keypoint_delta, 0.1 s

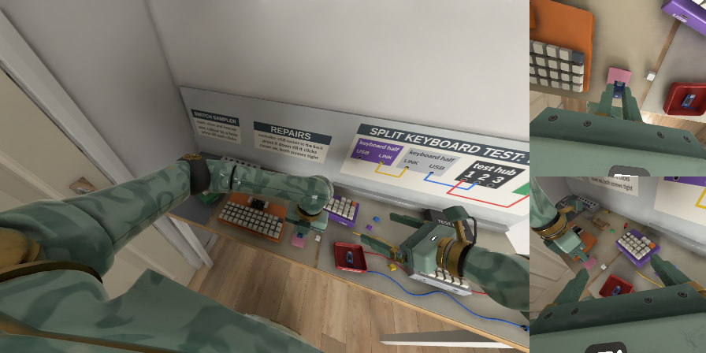R 301 424 213, -42 58 70, 86 0 51, 110. L 117 543 259, -1 100 -1, 94 0 -35, 17. Base. Head 21 47. Camera 598, 0 73 68, 100 0 0

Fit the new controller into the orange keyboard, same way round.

L495490505492501502507501497 B500500500 E500500
